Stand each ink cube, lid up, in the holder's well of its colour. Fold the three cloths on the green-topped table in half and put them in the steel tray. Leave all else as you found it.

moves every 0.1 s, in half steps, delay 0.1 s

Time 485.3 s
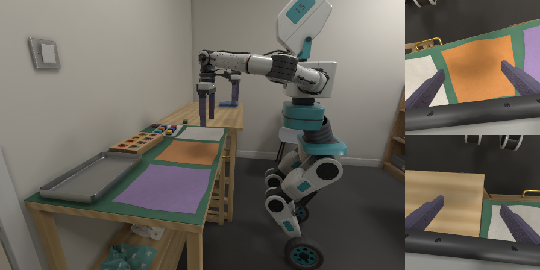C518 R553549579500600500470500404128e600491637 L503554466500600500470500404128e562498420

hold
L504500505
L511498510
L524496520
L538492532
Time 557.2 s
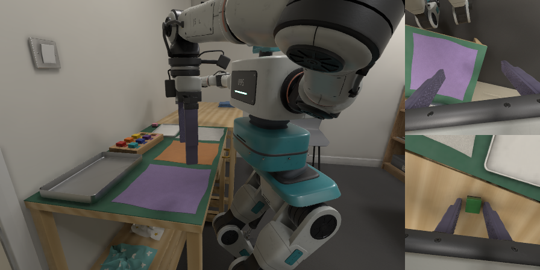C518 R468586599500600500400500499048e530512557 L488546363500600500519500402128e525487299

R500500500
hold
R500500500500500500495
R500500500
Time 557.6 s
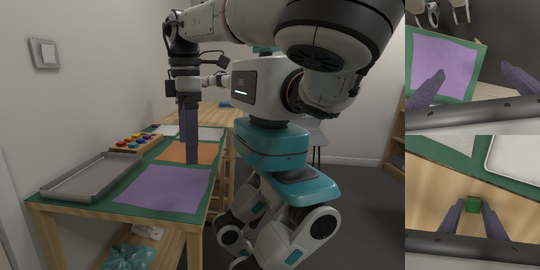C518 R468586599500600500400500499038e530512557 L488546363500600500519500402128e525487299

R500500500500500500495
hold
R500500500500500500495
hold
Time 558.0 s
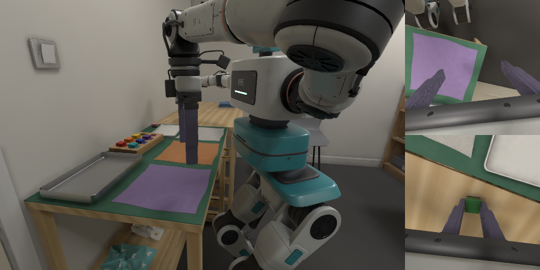C518 R468586599500600500400500499033e530512557 L488546363500600500519500402128e525487299

hold
hold
R500492500500500500495
R500482500
R500466500
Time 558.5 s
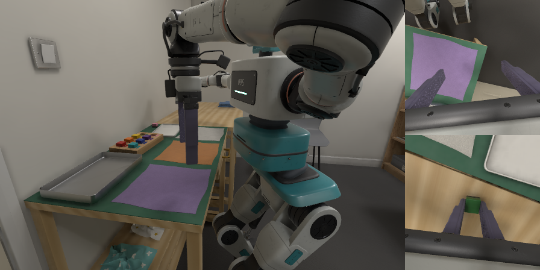C518 R468584599500600500400500499031e530512557 L488546363500600500519500402128e525487299

R500450500
R498436494
R494430485
R480440463500504500500
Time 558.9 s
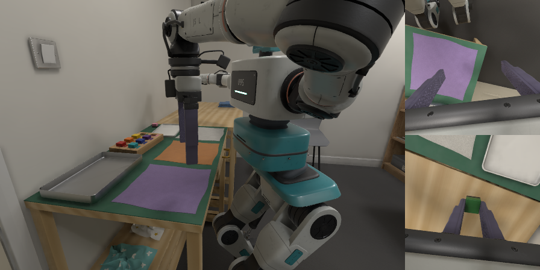C518 R468575599500600500400500499031e530511557 L488546363500600500519500402128e525487299

R468458442500506500500
R461480430499506498500
R457494425499508498500
R457502421498508501500
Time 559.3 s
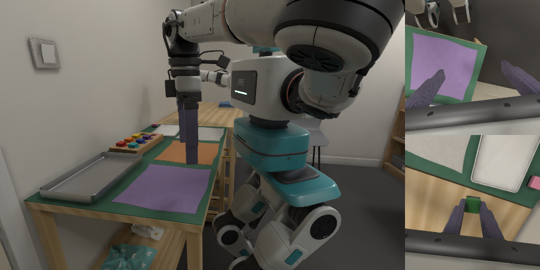C518 R461565586500600501400500503031e528511556 L488546363500600500519500402128e525487299

R458502422498506501500
R459502424498506501500
R458502422498508501500
R458502422500508500500
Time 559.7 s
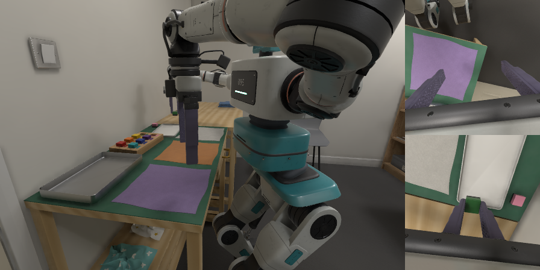C518 R451565569500600500400500509031e523511555 L488546363500600500519500402128e525487299

R458500422500506500500
R458500422498506501500
R456500423498508501500
R456502423500508500500
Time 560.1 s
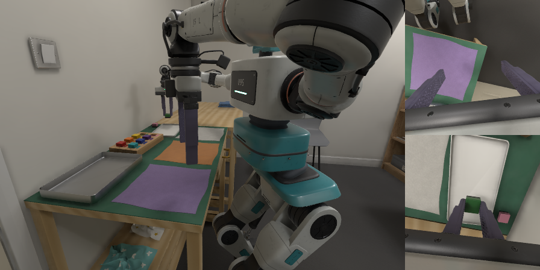C518 R442565552500600500401500514031e515511553 L488546363500600500519500402128e525487299

R459502424500506500500e453494481 Le500500500
R459500424498506501500
R459498424498508501500
R459502424500508500500
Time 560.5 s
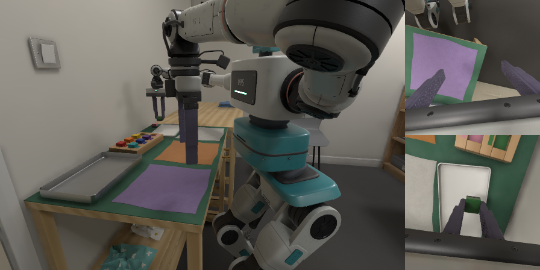C518 R434566538500600500402500519031e507511549 L488546363500600500519500402128e525487299

R456502423500506500500
R458502422498506501500
R458502422498508501500
R459506426501508502500
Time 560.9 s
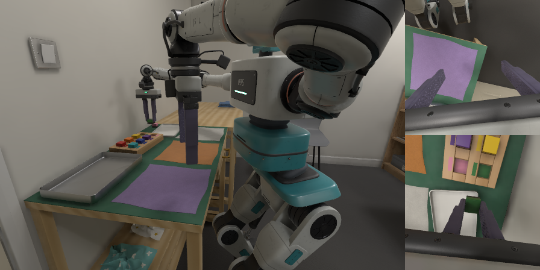C518 R425566521501600500403501524031e495511542 L488546363500600500519500402128e525487299

R463512435501506502500
R477530457
R489542481
R496538495
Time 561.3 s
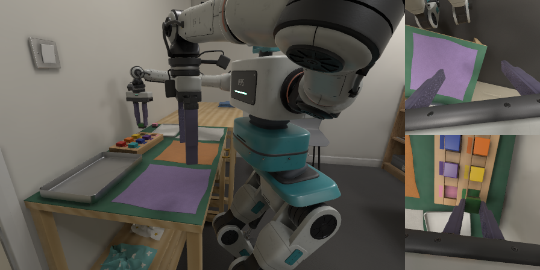C518 R417571507500600500404500529031e486513535 L488546363500600500519500402128e525487299

R500524500
R500510500
hold
hold
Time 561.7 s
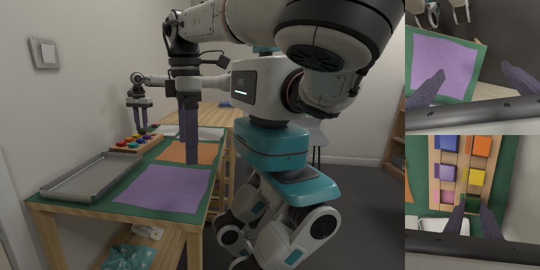C518 R417575507500600500404500528031e486514535 L488546363500600500519500402128e525487299

R500502500
R500504500
R499506498
R499508498
R499508498
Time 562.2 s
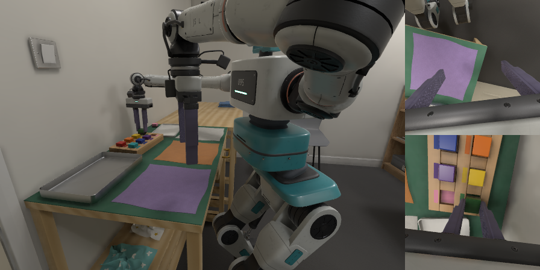C518 R417576506500600500404500528031e486514535 L488546363500600500519500402128e525487299

R500506500
R500506500
R500508500
R500508500
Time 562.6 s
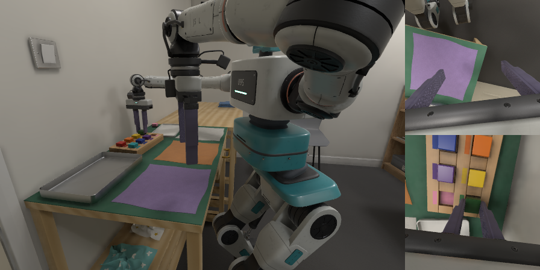C518 R417578506500600500404500528031e486515535 L488546363500600500519500402128e525487299

R502508499
R502506499
R500504500
hold
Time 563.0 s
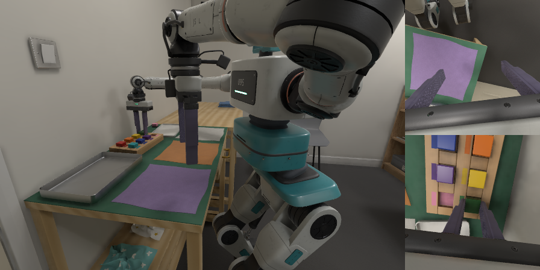C518 R417579506500600500404500528031e486515535 L488546363500600500519500402128e525487299

hold
R500502500500500500517
hold
hold
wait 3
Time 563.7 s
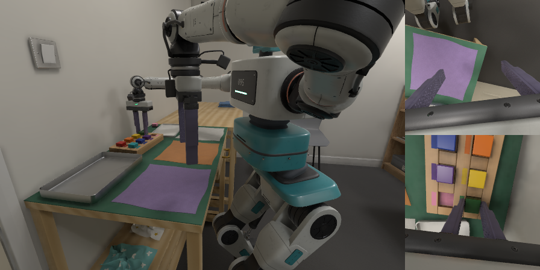C518 R417579506500600500404500528046e486515534 L488546363500600500519500402128e525487299

hold
hold
R500490500
R498478501
R500458504
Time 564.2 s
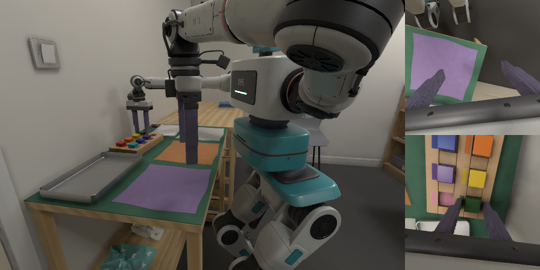C518 R417578506500600500404500528048e486515535 L488546363500600500519500402128e525487299

R503448512500502500500
R505458522499514503500
R505476531499526507500
R507490541499532509500
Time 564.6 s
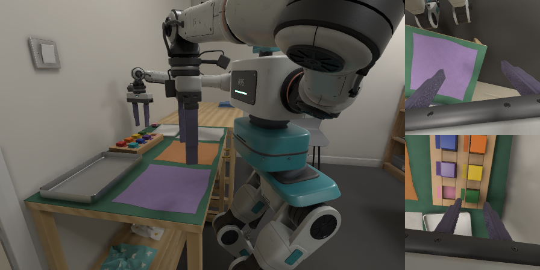C518 R417569510498600499406499535048e487512536 L488546363500600500519500402128e525487299

R507496547499534509500
R508500549499534509500
R508500549499534509500
R509498551499534509500
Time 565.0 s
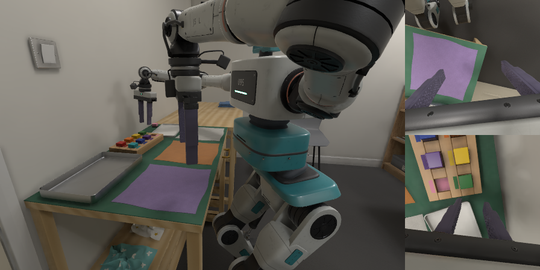C518 R419568520491600501419493558048e495512542 L488546363500600500519500402128e525487299

R508498549499532509500
R508498549499532507500
R505498548499532509500
R504500550499534509500
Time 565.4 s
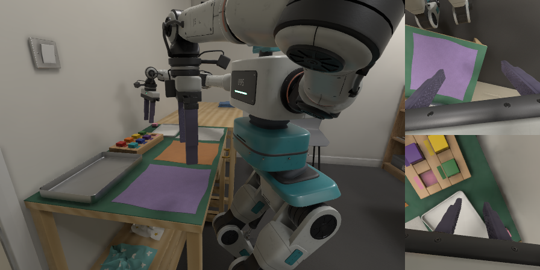C518 R421568532484599503439488578048e504512548 L488546363500600500519500402128e525487299

R502502551499534509500
R501502554497532508500
R500504556495532509500
R500504561493532509500
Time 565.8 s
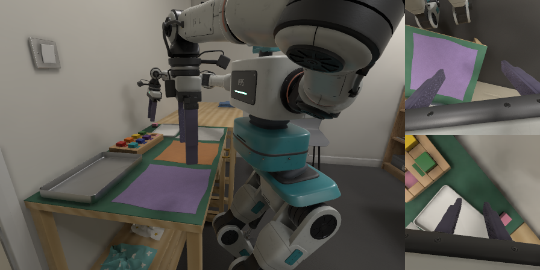C518 R421568542480598506458486590048e508512550 L488546363500600500519500402128e525487299

R496506563491532510500
R495506563491532508500
R493508564491532508500
R493508564491530510500
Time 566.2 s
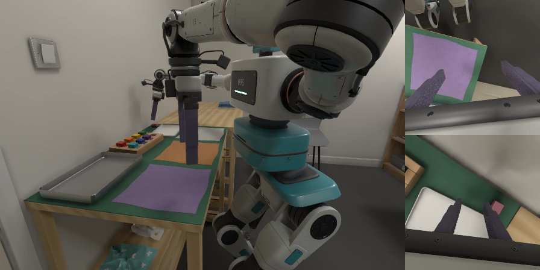C518 R421569556475597505482491598048e512512552 L488546363500600500519500402128e525487299

R493508564491530510500
R491510560491532510500
R491514556493530509500
R496522545494524507500
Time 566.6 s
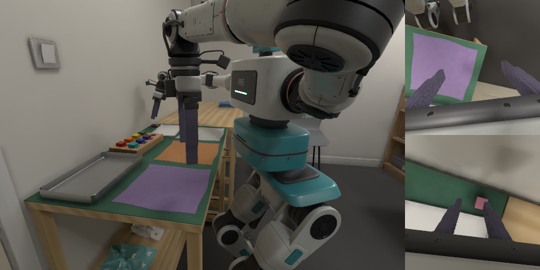C518 R419572571468595505509498600048e514513552 L488546363500600500519500402128e525487299

R496530532495516504500
R499532518
R501526506
R501512502
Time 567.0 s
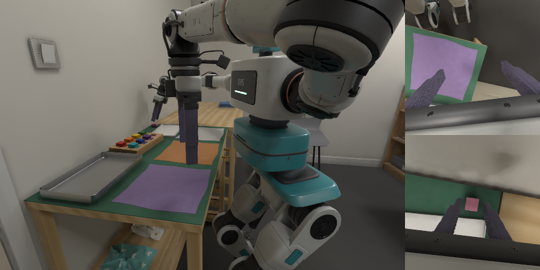C518 R418578575467594505516500599048e513514552 L487546363500600500519500402128e525487299

R500504500
hold
hold
R499512498
R499522498
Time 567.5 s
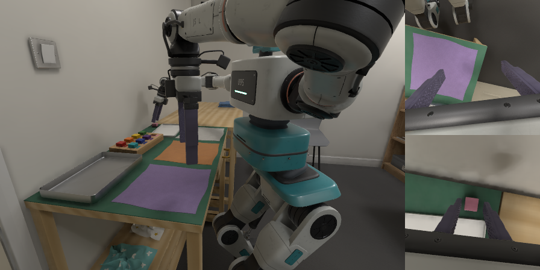C518 R418580575467594505516500599048e514514552 L488546363500600500519500402128e525487299

R499528498
R501528497
R500516500
R500504500
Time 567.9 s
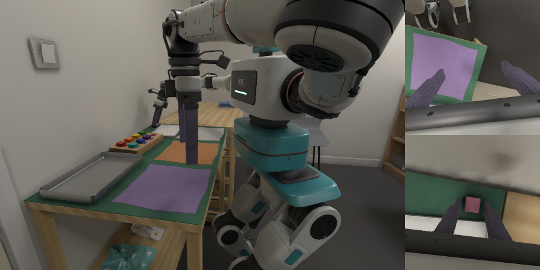C518 R418585575467594505516500599048e513515552 L488546363500600500519500402128e525487299

R500500500
R500500500500500500495
R500500500
hold
hold
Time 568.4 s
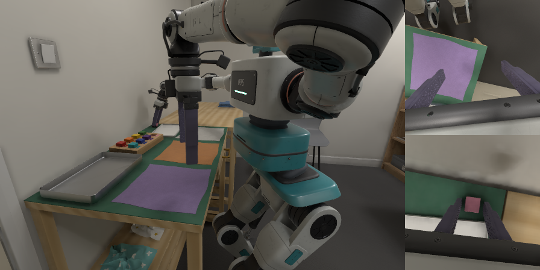C518 R418585575467594505516500599043e513515552 L488546363500600500519500402128e525487299

R500500500500500500495
hold
R500500500500500500495
hold
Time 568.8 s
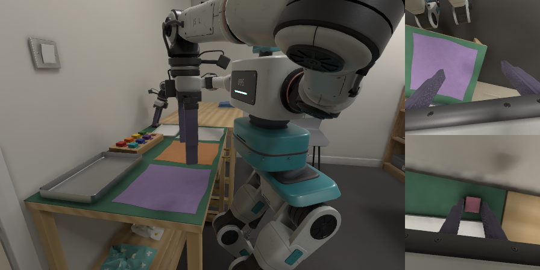C518 R418585575467594505516500599033e513515552 L488546363500600500519500402128e525487299

R500500500500500500495
hold
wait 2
R500492500500500500495
R502480499
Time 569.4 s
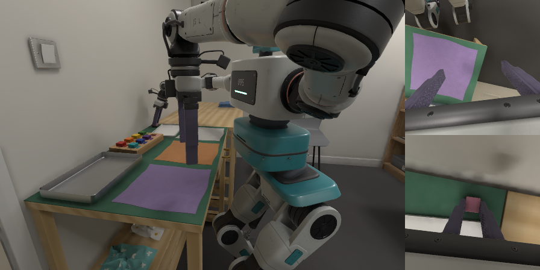C518 R418585575467594505516500599031e513515552 L488546363500600500519500402128e525487299

R502464499
R505450496
R506438484
R511436469500502500500
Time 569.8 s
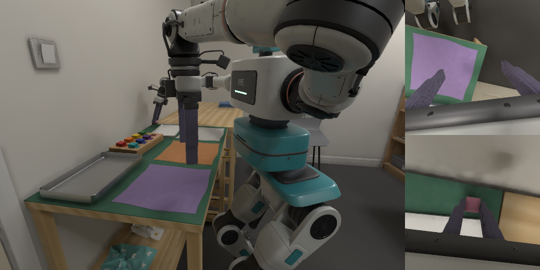C518 R419577574466594505516500599031e514514553 L488546363500600500519500402128e525487299

R511452445500504500500
R513474425500504500500
R515490413500504500500
R516498410499504498500
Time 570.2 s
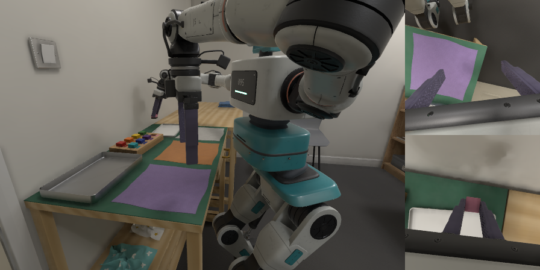C518 R421567563466594507518500598031e519512554 L488546363500600500519500402128e525487299

R516500410497504499500
R514500411497504499500
R514500411499504498500
R516502410499504498500
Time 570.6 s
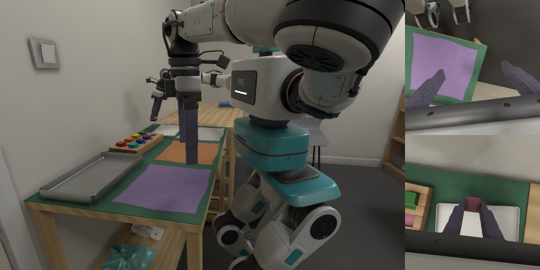C518 R424567544466594508521500598031e520512555 L488546363500600500519500402128e525487299

R516502410498504501500
R515500413498504501500
R514500411499504498500
R514500411499504498500
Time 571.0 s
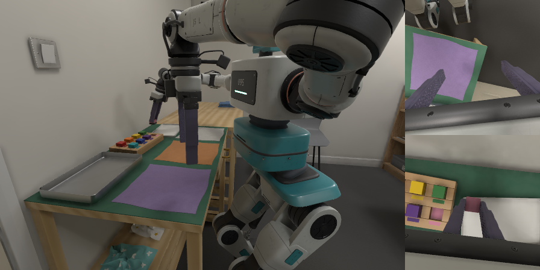C518 R428567524466594508525500597031e516513553 L488546363500600500519500402128e525487299

R514502416500504500500e461502484
R513506425500504500500e461498484
R510522443e472504486
R505536467
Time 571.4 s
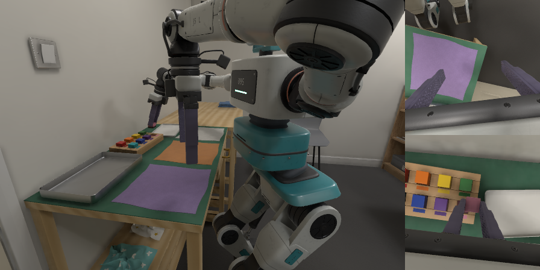C518 R431568505467594510528499596031e506514549 L488546363500600500519500402128e525487299

R503536486
R500524496
R500512500500502500500
hold
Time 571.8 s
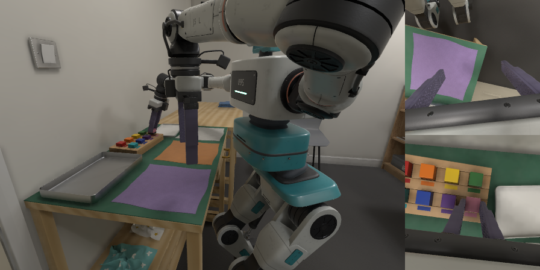C518 R431574502467594510528500596031e506515549 L488546363500600500519500402128e525487299

hold
R500500500
hold
R500502500
R502506499500498500500
R502508499
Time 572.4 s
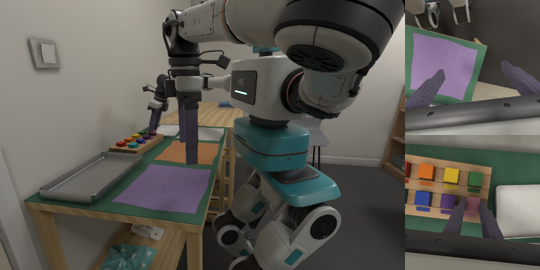C518 R431575502468594510529500596031e506515549 L488546363500600500519500402128e525487299

R501508502
R501508502
R500508500
R500506500
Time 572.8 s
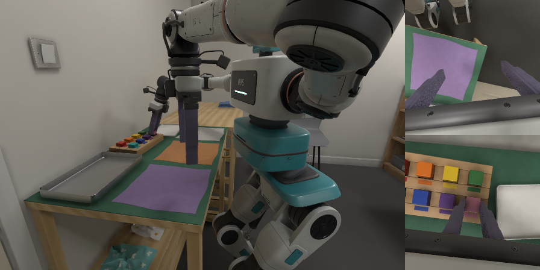C518 R432577502467594510528500596031e506516549 L488546363500600500519500402128e525487299

R500506500
R500508500
R500506500
R500504500
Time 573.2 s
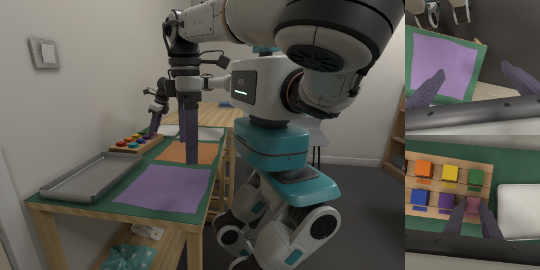C518 R432578502467594510528500596031e506516549 L488546363500600500519500402128e525487299

hold
hold
R500502500500500500513
hold
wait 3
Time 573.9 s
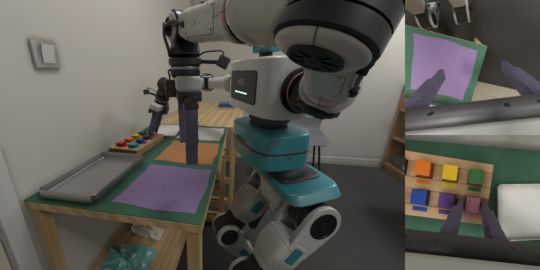C518 R432578502467594510528500596044e506516549 L488546363500600500519500402128e525487299

hold
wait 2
R502490499
R502476499 L498502501
R505458496 L496504502
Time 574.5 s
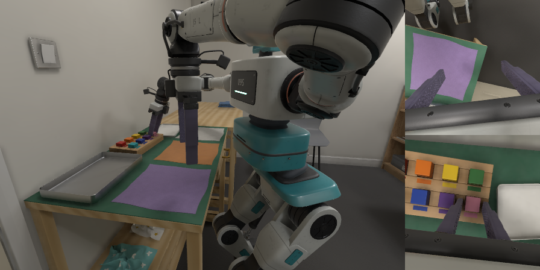C518 R432577502467594510528500596044e506516549 L487546363500600500519500402128e525487299

R509446492 L496506502500502500496
R514454481501492497500 L494508502500512500500
R517470469502482495500 L490510502500522500491
R519486459504476494500 L486512504500528500500
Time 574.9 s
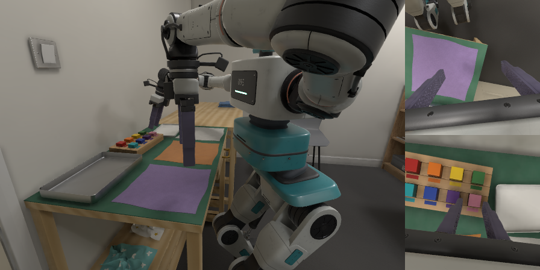C518 R434567499468594509524499597044e506514549 L486548364500600500513500401128e524488299

R521496454504472494500 L485514504500532500486
R522502451504472494500 L485514504500534500500
R522504451502472495500 L486514504500534500495
R524504448502472495500 L486516504500534500500
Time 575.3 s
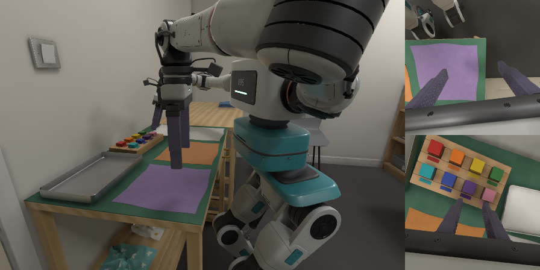C518 R439566487471595505501495600044e500515546 L483551365500600500485500401109e521491301

R524504450503472492500 L487516506500534500494
R524504450503472492500 L485514504501534502500
R522504451502472495503e475496482 L485514504501534502495e492504506
R522504451502472495500 L486514504500534500500
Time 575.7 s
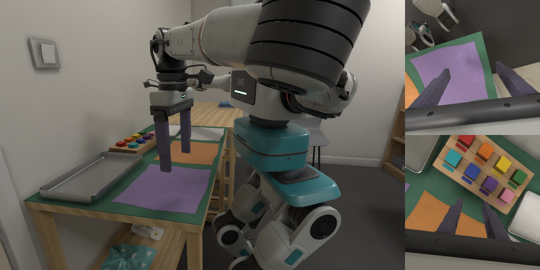C518 R444567478474597502482494598044e496515543 L480554366500600500463500407098e519493301

R522502451504472494500 L487514506500534500495
R522504451504472494500 L487514506500534500500
R524504450502472495500 L485514504500534500495
R524504450501472493500 L485514504500534500500
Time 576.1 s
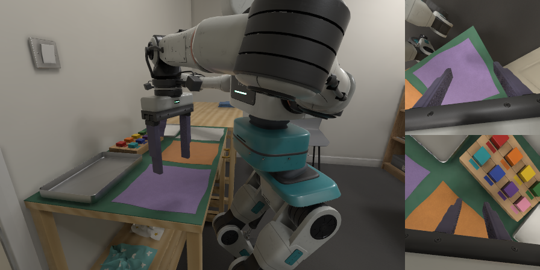C518 R449568467478598499461492592047e490515538 L477557367501600500440500420088e516495303

R522504451503472492500 L486516504501534502495
R522502451504472494500 L486516504501534502500
R524502450502472495500 L486514504500534500495
R525504452502472495500 L485512506500534500500
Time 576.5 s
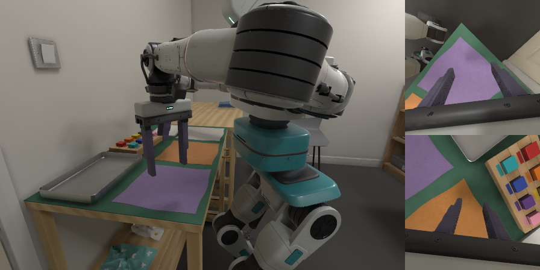C518 R454569456483599498442492581047e483516531 L474560368500600500422500438078e514497304

R523504453504472494500 L485514506500534500494e491500508
R524502450504472494500 L486516504500534500500e491502508
R524502450502472495500 L486514504501534502495
R523504453502472495500 L486514504501534502500
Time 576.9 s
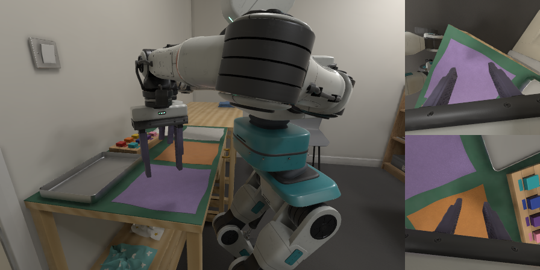C518 R459569445488599497426493567047e476516522 L471564369501600500408501460067e512498306

R523504453503472492500 L487514506500534500495
R523504453503472492500 L489516505500534500500
R523504453502472495503 L488516503500534500495
R523504453502472495500e481496451 L490516502501534502500
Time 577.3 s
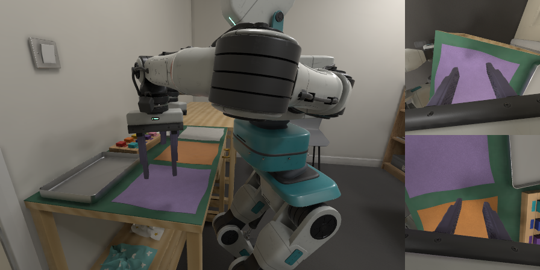C518 R464570435494600498413496549047e471517512 L468567370501600500401501486057e510501307

R523506453502472495500e482494449 L490516502499534503495
R521510458502472495500 L490518502498534501500
R519516463502474495500 L491520504500532500500
R517528464502480495500 L487534506500524500500
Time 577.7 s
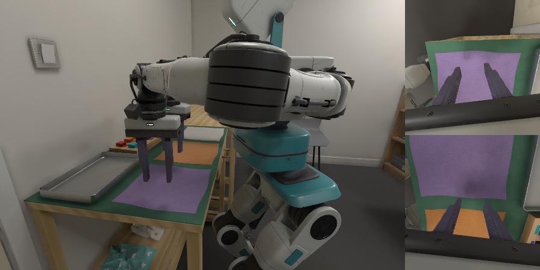C518 R469572426498600499405498530050e467517501 L466571371500600500401500512052e508504308

R518544466501486497500 L485552504500516500500e489520509
R513554475 L486560504e491520508
R508556483 L491560504501502502497
R504546489500500500500 L496546502501500502497
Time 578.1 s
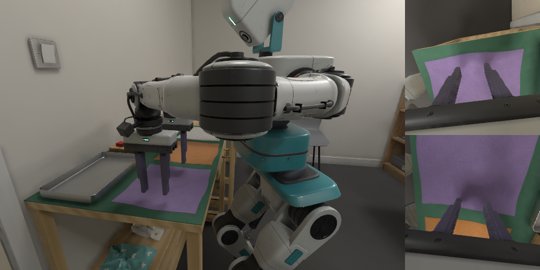C518 R472582419500600500402500522050e465521494 L463582372500600500402500522052e506508310

R504530494 L498530501
R501514497 L500514500
hold
hold
